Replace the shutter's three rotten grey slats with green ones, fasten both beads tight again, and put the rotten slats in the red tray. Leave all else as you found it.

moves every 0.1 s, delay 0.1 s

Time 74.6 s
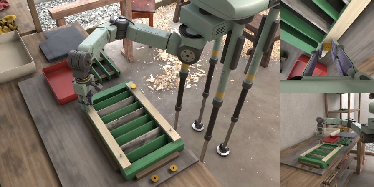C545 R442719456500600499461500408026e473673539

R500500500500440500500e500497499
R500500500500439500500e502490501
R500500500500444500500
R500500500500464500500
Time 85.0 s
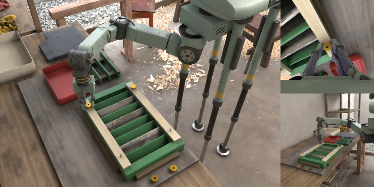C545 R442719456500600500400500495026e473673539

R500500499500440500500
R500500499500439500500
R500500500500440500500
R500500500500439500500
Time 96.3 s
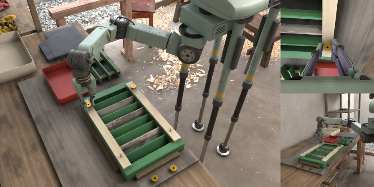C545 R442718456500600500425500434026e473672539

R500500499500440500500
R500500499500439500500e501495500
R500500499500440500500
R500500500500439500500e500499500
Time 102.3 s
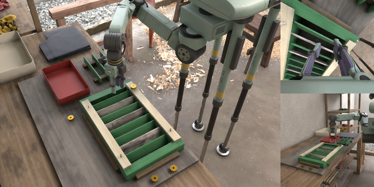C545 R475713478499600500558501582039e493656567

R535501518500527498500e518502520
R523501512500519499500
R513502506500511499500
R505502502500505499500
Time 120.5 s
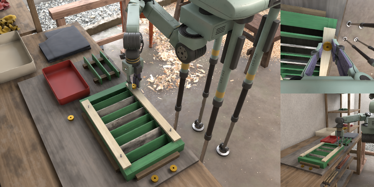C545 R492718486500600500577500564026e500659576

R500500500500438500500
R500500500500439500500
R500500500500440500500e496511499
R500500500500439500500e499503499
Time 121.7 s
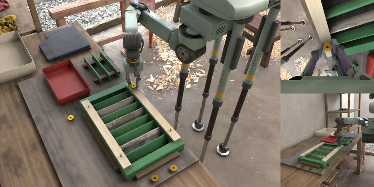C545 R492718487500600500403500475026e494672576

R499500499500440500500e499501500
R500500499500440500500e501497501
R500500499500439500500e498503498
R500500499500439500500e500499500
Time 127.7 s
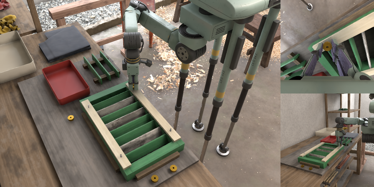C545 R492718487500600500503500400026e494671576

R500500500500439499500e499503500
R501500500500444500500
R500498500500464500500
R500496500500487500500
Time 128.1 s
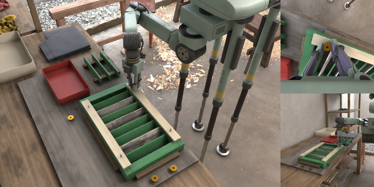C545 R492718486500600500585500448026e493675575

hold
hold
hold
R500495500
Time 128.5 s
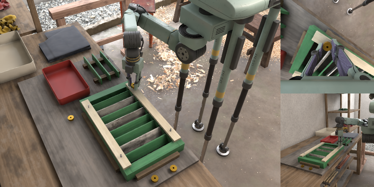C545 R492717486500600500591500458026e493676575

R500490500
R500488500
R499489500500502500500
R497491503500509500500
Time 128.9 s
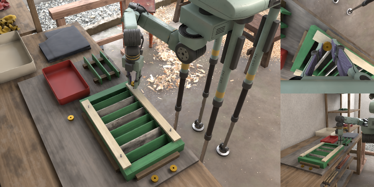C545 R492714487500600500591500458026e493674574

R492494506500518500500e511484507
R485496513500530500500e524470515
R477496520500540500500e530469518
R472497524500546500500e527479516
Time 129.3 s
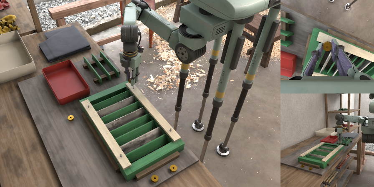C545 R489711488500600500581500442026e498666578

R469499526500549500500e523486513
R471502525500549500500e517495511
R472505524500551500500
R477510519500550500500
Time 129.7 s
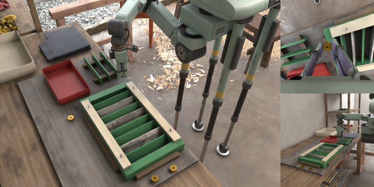C545 R476711500501600500515500401026e508660584

R481514516501550501500
R487519511501549501500
R491523507500548500500e503500502
R496525503500537500500e500505503
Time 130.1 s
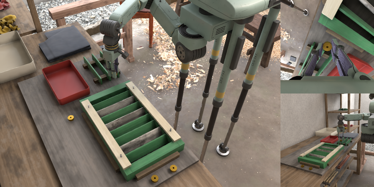C545 R467717507501600500444500417026e512656585

R499525501500526501500
R501525500500514501500
R501525499
R500521499
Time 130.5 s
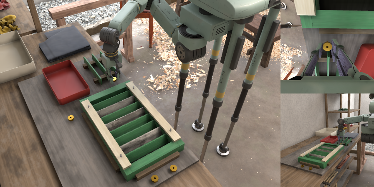C545 R466726508500600500416500446026e511659586

R500514500
R501507500
hold
hold
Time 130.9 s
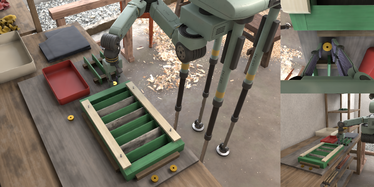C545 R466734508500600500415500448026e510661586

R500501500500500500513
hold
hold
hold
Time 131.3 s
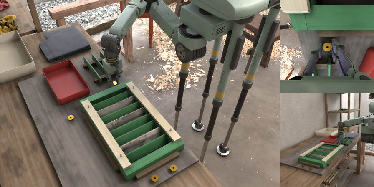C545 R466734508500600500415499448030e510662586

hold
hold
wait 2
R500494500
R500486500
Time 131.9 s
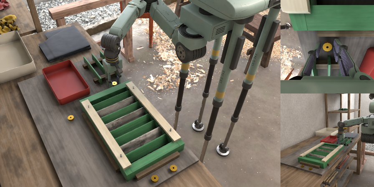C545 R466734508500600499415499448039e510662586

R500476500
R501469499
R506465493e498499498
R512465484500500499512e492500495
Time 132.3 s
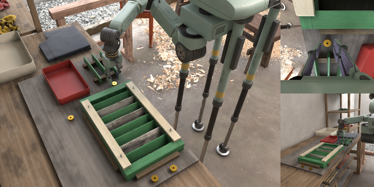C545 R466725508500600499415499448039e512658586

R521474473
R528483464e481494483
R532491459e473502479
R534497458e473498475
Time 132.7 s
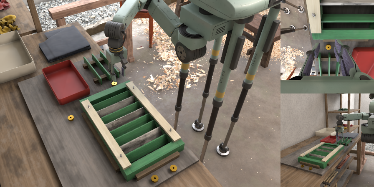C545 R473714499500600500415500448045e507656582

R534499458e471498470
R533500458e468502466
R532501458e469500462
R533500457e467504456
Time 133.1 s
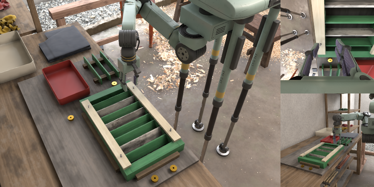C545 R489712479500600500415500448051e494656569

R534499458500499500500e470500452
R533500459e474499449
R534501458e476501443
R533501458e481500443
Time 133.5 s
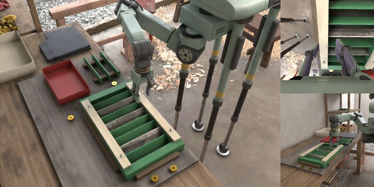C545 R504712461500600501415500447051e482655548

R531501460e483507442
R529501463e488506446
R521502472
R514503482
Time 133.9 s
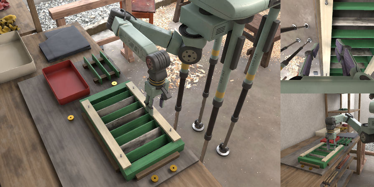C545 R518713444500600501415500447051e475656523

R506507492
R502510498
R500508501
hold
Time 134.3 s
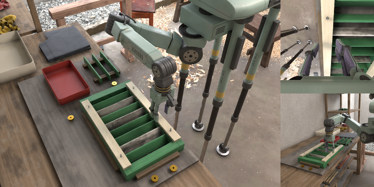C545 R522715439500600500415500447051e475656516

hold
hold
hold
R499506499
R499512499
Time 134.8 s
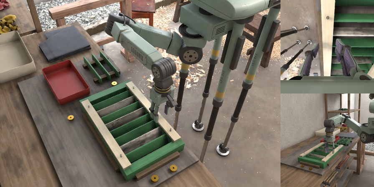C545 R522716439500600500415500447051e474656516

R500514500
R500512500500500500460
R500507500500500500460
R500504500500500500460
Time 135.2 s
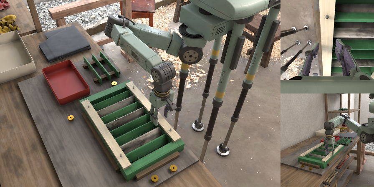C545 R521721439500600500415500447050e474658516

R500501500500500500460
R500500500500500500465
hold
hold
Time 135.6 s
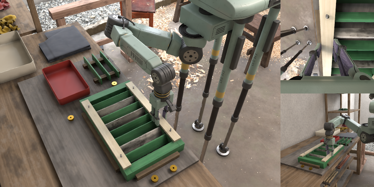C545 R521722439500600500415500447034e473659516

hold
hold
R500495500
R500490500
R500485500
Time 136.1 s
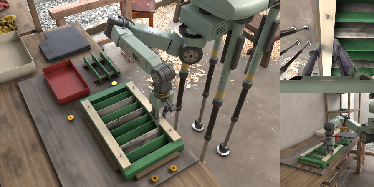C545 R521722439500600500415500447034e474659516

R500483500
R500481500
R500482500
R500488500
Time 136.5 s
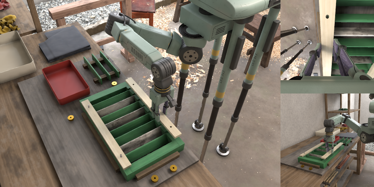C545 R521715439500600500415500447034e475656516

hold
hold
hold
R492497493
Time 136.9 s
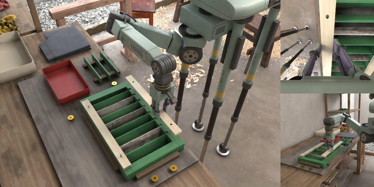C545 R521712439500600500415500447034e475655516

R483494485
R473494475
R465496467
R460498462
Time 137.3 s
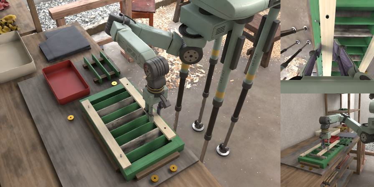C545 R513710431501600500415501447034e475655514

R459500461
R458500461
R457500461
R458499461
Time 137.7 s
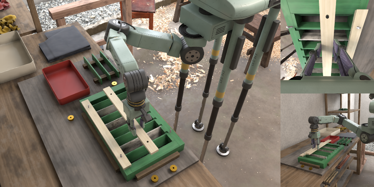C545 R495710414501600501415502447034e475658503

R458500461
R459500462
R458500461
R458500461
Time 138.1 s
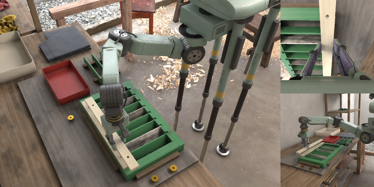C545 R477710397501600501415502447034e477661488

R458501460
R463505464
R466510468
R471516474
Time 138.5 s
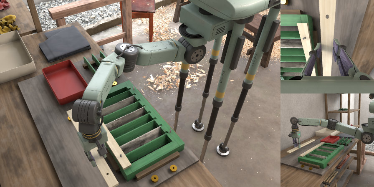C545 R460711382502600501415502447034e485665469

R480523481
R484527484
R488530488
R494534492
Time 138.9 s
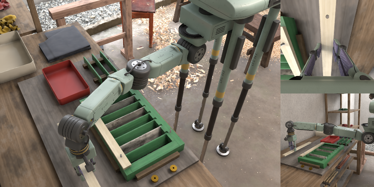C545 R452721374501600500415501447034e497672451

R496534496
R498525499
R500514500
R501505500
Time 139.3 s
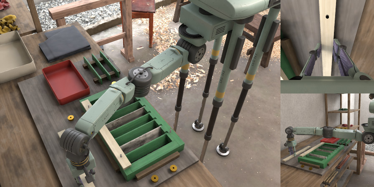C545 R450733372500600500415501447034e499679448

R500501500
hold
hold
R500501500499500500517
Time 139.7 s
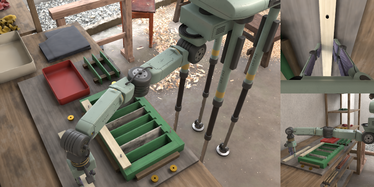C545 R450734372500600500415500447034e498680448

hold
R500500500500500500500
hold
hold
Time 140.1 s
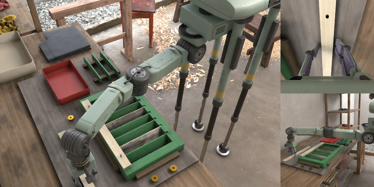C545 R450735372500600500415500447050e497680450

hold
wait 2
R500489500
R501476501
R504463506
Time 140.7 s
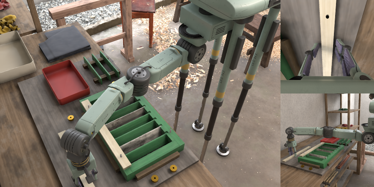C545 R450733372500600500415500447051e498679449

R507457513
R511464521
R516474527
R519483532
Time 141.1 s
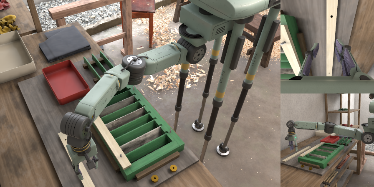C545 R453717377499600500415499447051e491669459

R523490539
R528496545
R528500546
R526501542501501499500
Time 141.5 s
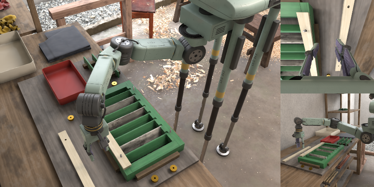C545 R461712391499600499415499447051e478664482

R519503531
R512505520
R506509509
R502511502
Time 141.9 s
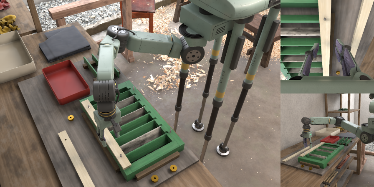C545 R471713407499600500415499448051e474662497

R500508500
hold
hold
hold
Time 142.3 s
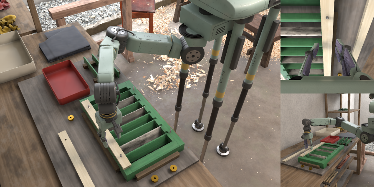C545 R472716408500600500415500448051e474663498

hold
R500506500
R500513500
R500515500500499500500
R500513500500499500460
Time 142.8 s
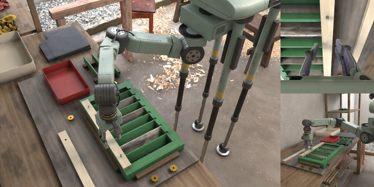C545 R472719408500600500415500448051e473665498

R500508500500500500460
R500504500500500500460
R500501500500500500460
R500500500500500500464
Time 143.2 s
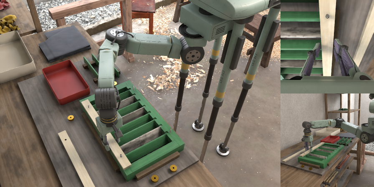C545 R472723408500600500415500447037e473666498

hold
hold
R500495500
R500490500
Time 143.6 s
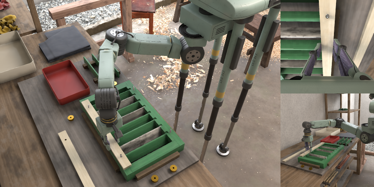C545 R472723408500600500415500447034e473667498

R500485500
R500482500
R500481500
R500482500
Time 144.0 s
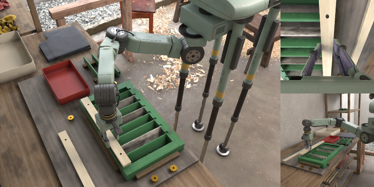C545 R472717408500600500415500447034e474664498

R500489499
R500496500
hold
hold
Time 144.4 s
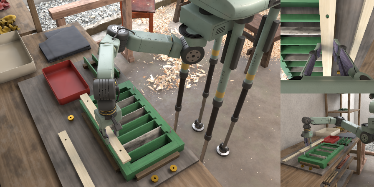C545 R472712408500600500415500447034e474662498

R498496492
R495493481
R491493467
R488498458
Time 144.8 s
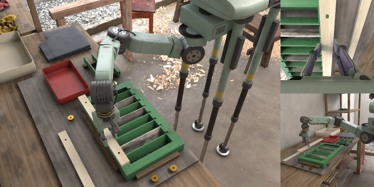C545 R470710403500600500415501447034e475661494

R487508456
R488520459
R491534469
R494543479
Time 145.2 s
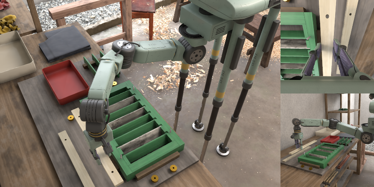C545 R465715385501600501415501447034e482665474

R496542490
R498535497
R500524500
R500515501
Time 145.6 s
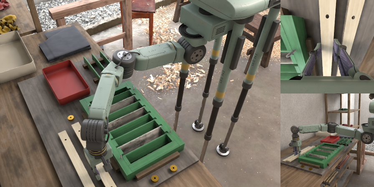C545 R464732381500600500415500447034e482674469

R500508501
hold
hold
R500501500500500500517
